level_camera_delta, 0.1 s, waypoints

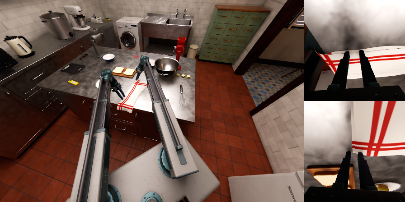R -154 675 841, -38 92 10, -38 -5 -92, 17. L -257 681 591, 30 95 -11, 35 0 94, 23. Camera 696, 0 78 63, 100 0 0

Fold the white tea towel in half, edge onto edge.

R499500499501500500505 L499501498500500499501
